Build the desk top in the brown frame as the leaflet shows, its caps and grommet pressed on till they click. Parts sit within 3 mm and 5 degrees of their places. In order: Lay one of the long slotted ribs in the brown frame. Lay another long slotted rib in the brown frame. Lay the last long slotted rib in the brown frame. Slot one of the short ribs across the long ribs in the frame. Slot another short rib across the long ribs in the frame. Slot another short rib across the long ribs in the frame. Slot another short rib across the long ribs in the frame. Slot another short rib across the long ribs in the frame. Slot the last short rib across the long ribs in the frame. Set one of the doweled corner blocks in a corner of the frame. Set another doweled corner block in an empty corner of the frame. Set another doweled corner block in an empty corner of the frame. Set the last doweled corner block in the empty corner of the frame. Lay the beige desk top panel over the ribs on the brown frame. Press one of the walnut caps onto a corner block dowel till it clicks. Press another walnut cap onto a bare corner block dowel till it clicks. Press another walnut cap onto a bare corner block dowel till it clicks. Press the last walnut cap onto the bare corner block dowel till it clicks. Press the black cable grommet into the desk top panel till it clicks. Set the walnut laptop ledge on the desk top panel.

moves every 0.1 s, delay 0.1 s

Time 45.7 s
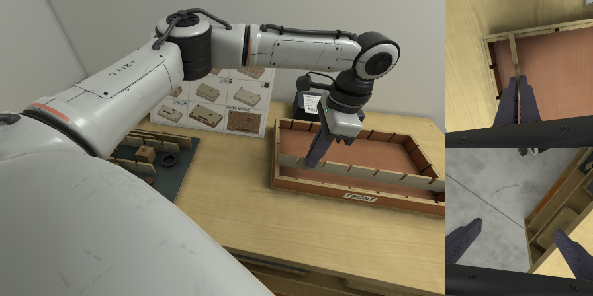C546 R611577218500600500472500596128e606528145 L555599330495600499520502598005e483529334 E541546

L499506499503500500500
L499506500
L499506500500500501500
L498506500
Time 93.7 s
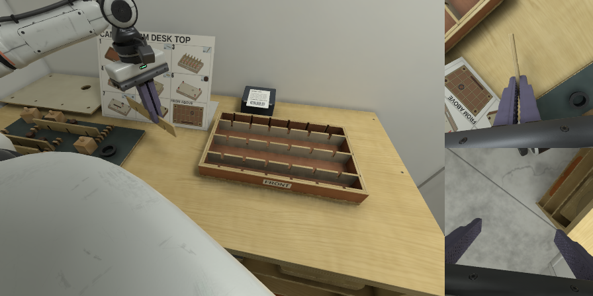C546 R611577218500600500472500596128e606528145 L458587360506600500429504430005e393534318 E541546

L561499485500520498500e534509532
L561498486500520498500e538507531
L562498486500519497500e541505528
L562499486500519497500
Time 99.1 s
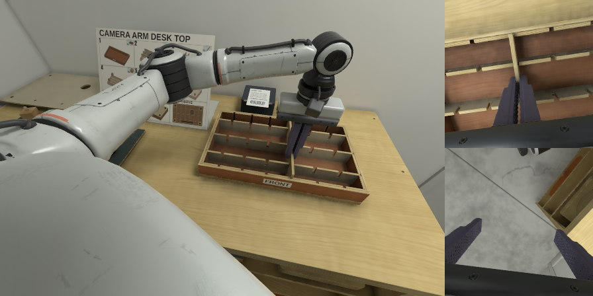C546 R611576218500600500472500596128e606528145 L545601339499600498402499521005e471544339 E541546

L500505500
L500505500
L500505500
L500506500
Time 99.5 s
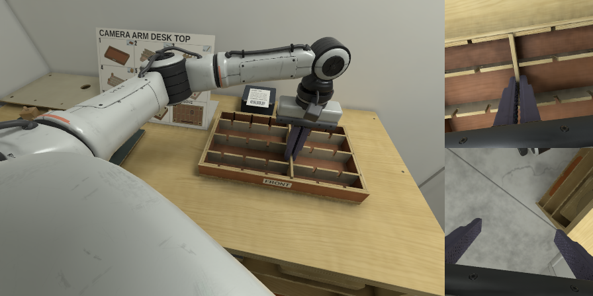C546 R611576218500600500472500596128e606528145 L545604339499600498402499521005e471545339 E541546

L500506500
L500505500
L500503499499500500500
hold
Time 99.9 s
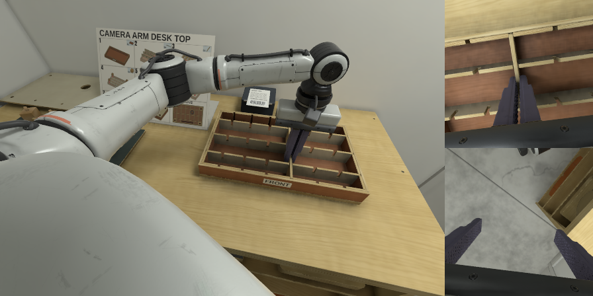C546 R611576218500600500472500596128e606528145 L545605339499600499402500521005e471545339 E541546

hold
hold
L500502499499500500515
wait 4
L500500500
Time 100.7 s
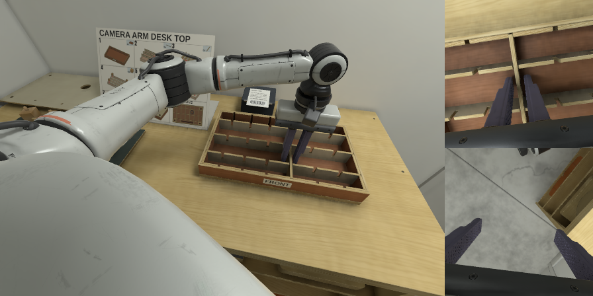C546 R611576218500600500472500596128e606528145 L545605339499600499402500521020e471546339 E541546

L500495500
L500485500
L497475501500499500500e498485502
L490469502500497501500
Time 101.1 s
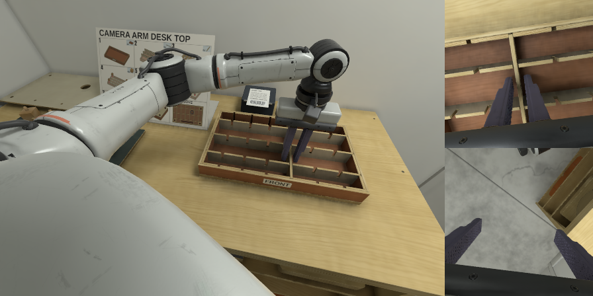C546 R611576218500600500472500596128e606528145 L545601339500600498402500521020e471542339 E541546

L474474506500493500500
L455487510500488500500
L442497512500485500500
L437500512499483501500
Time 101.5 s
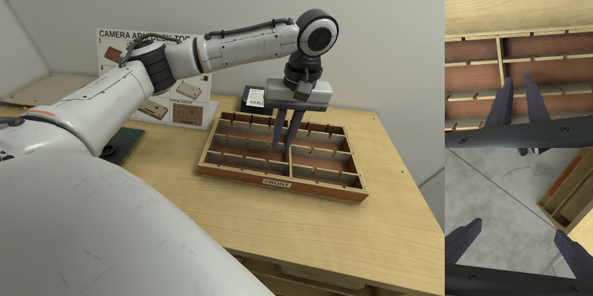C546 R611576218500600500472500596128e606528145 L530592342500600499400500507020e453541342 E541546

L436500513499483501500
L436500513500483501500e439495492
L436500513500483501500
L436499513500483501500
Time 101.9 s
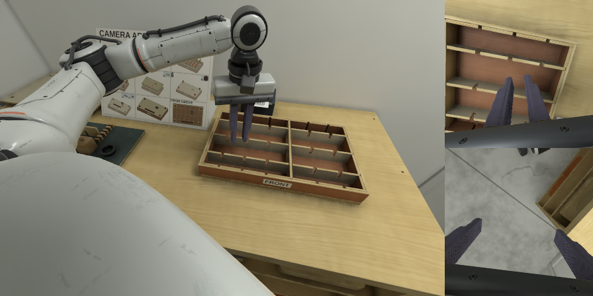C546 R611577218500600500472500596128e606528145 L502593348500600499402500481020e426540338 E541546

L436500513499483501500
L437500513499483501500
L437499513500483501500
L436499513500483501500
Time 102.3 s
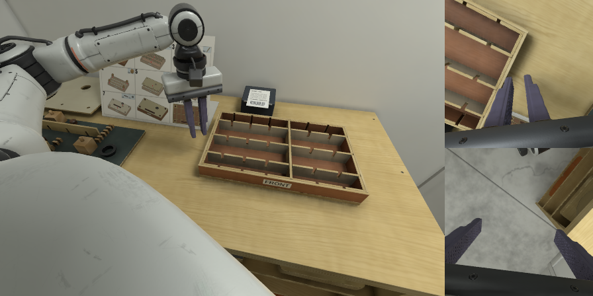C546 R611577218500600500472500596128e606528145 L474593354500600498410499456020e402537326 E541546

L436499513500483501500
L437500513500483501500
L437499514500483501500
L437499514500483501500
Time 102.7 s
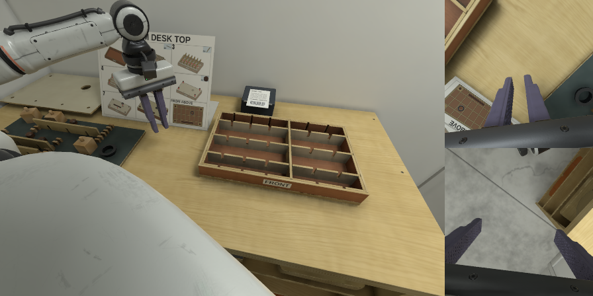C546 R611577218500600500472500596128e606528145 L446592359500600498425499434020e387532311 E541546

L436500513500483501500e482495473
L437500513501483501500
L437499513501483501500
L436499513500484501500
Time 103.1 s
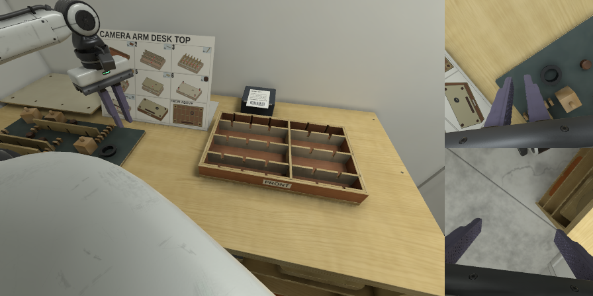C546 R611577218500600500472500596128e606528145 L418592365500600499445499417020e380530300 E541546

L437500513500484501500
L437500513501483501500
L440501513501484501500e500502500
L447502511500485501500e503504507
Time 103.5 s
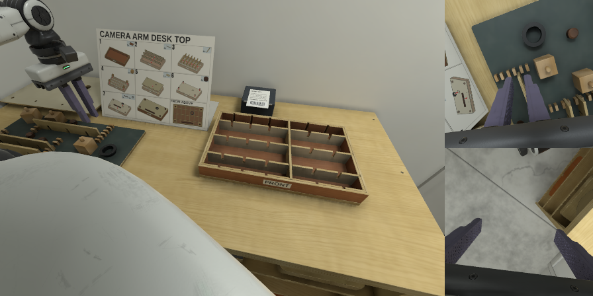C546 R611577218500600500472500596128e606528145 L389592371500600499468499405020e379529298 E541546

L463508508500489501500
L482515505
L495514502
L500507501
